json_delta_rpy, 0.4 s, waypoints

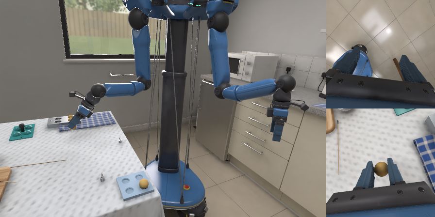R 360 -504 96, 25 -59 -77, -92 -38 -1, 33. L 420 468 156, 8 4 -100, 94 -35 6, 94. Base. Camera 1206 16 526, -94 -6 -34, -8 100 5

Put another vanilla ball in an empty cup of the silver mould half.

{"right": {"position": {"x": -96.9, "y": -113.3, "z": -2.6}, "rotation": {"roll": 0.0, "pitch": 0.6, "yaw": -17.0}, "grip": 0.33}, "left": {"position": {"x": 0.0, "y": 0.1, "z": 0.0}}, "base": {"forward": 0.0, "left": -0.1, "turn_left": 0.0}}
